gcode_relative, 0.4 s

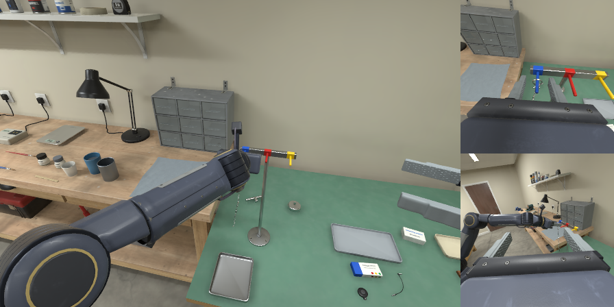R 162 -412 567, 89 45 -7, 44 -89 -11, 110. L 544 -349 402, 69 -57 -45, -64 -77 -1, 46. Camera 50 -44 802, 73 -39 -56, -47 -89 0

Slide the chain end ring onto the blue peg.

T2 G91 G1 X-39.6 Y33.5 Z7.9 A0.2 B0.2 C0.0 S68.3
